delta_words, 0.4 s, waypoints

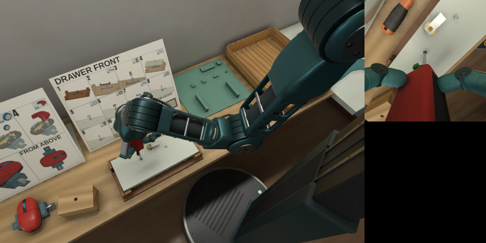R -120 645 323, -3 100 -2, 64 1 -77, 41, tips 0 -33 139, 21 12 136, -26 15 138. Base. Camera 831, 2 85 53, 100 -3 0

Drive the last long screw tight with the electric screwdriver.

R left 1 down 8 cw 1 close 15t500521488i479488485m526485482 B500500500
